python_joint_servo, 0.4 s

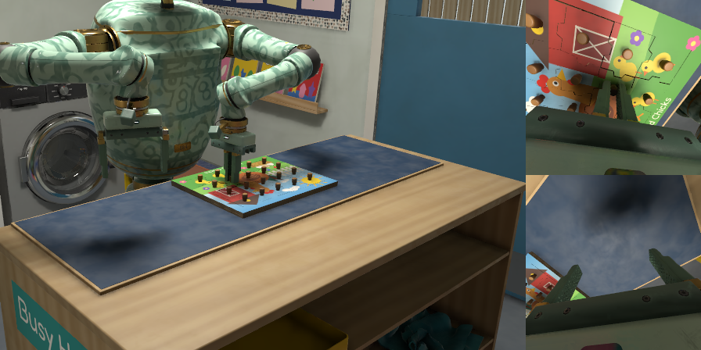R joints 105 67 -92 104 -124 113 25, 481 -367 139, 0 0 -100, -42 -91 0, 110. L joints 96 4 -99 91 -124 95 -26, 436 -58 38, 1 -3 -100, -100 -6 0, 11. Torso joints 265. Base. Camera 1514 -1016 560, -67 66 -34, 70 72 3
right.servo_j([1.841, 1.171, -1.600, 1.819, -2.169, 1.967, 0.436])
right.gripper.move(0.110)
left.servo_j([1.675, 0.061, -1.724, 1.594, -2.163, 1.655, -0.462])
left.gripper.move(0.011)
torso.move(0.265)
base.move(0.000, 0.000, 0.000)

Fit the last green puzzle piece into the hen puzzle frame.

left.servo_j([1.670, 0.061, -1.727, 1.591, -2.165, 1.651, -0.462])
left.gripper.move(0.000)
